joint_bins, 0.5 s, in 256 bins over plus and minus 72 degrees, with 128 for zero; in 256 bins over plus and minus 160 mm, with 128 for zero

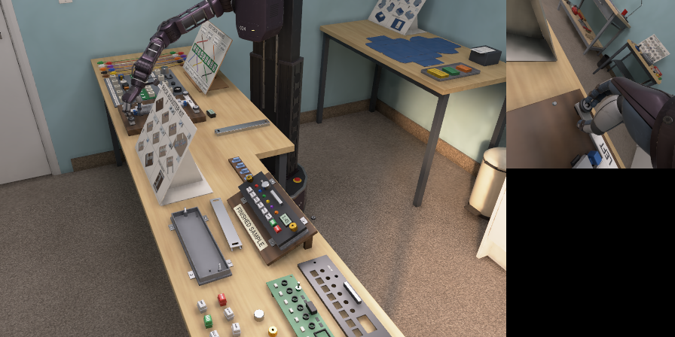R joints 62 34 -79 59 50 -42 38, 647 -222 834, 0 0 -100, 100 -1 0, 34, tips 13 16 105, 20 62 106, 5 62 106, -9 34 55, -18 33 49. Torso joints 704. Base. Camera 1732 1240 1707, -66 -50 -55, -60 80 0

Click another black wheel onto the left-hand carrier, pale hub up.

127 127 128 126 128 129 127 107 128 128 128 128 128 128 128 128 128 128 128 128 128 128 128 128 128 128 128
